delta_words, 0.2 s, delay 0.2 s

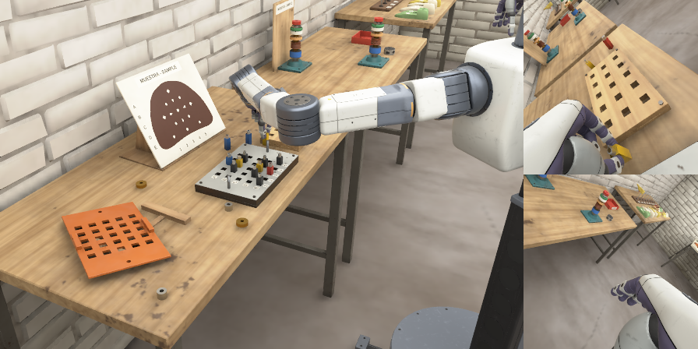R 771 398 1666, 0 100 0, 2 0 100, 96, tips 15 -12 123, 21 106 124, 4 106 125, -13 107 122, -28 104 102. L 14 668 1443, -1 100 -1, -42 -1 -91, 1, tips 15 -35 124, 16 -60 125, 6 -44 70, -9 -40 61, -20 -39 55. Base. Camera 726, 0 49 87, 100 0 0

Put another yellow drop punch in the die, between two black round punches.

R near 1 L left 26 up 44 near 80 tipaway 0 close 1t501491497i502508497m500500496r500500497l500500497 B500500500
